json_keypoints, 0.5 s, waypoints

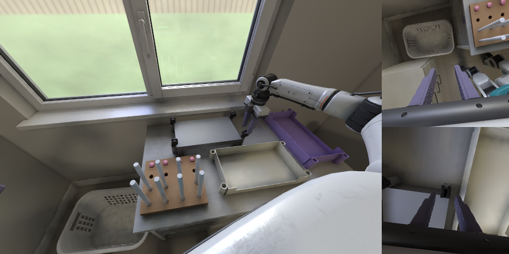R 462 -518 891, 0 0 -100, -96 28 0, 46. L 381 279 1134, 8 -3 -100, -34 -94 0, 44. Base. Head -25 44. Camera 144 -35 1375, 65 -31 -69, -42 -91 0
{"right": {"points": [461.5, -517.9, 1010.9, 493.3, -527.3, 891.0, 430.4, -509.0, 890.8]}, "left": {"points": [371.5, 282.9, 1253.2, 370.3, 249.5, 1133.6, 391.9, 309.4, 1133.7]}, "base": [0.0, 0.0, 0.000], "head": [-0.438, 0.767]}

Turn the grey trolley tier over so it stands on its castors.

{"right": {"points": [462.0, -518.8, 892.7, 493.6, -527.6, 772.8, 430.5, -510.0, 772.7]}, "left": {"points": [371.7, 282.7, 1253.2, 370.4, 249.4, 1133.6, 392.0, 309.4, 1133.7]}}
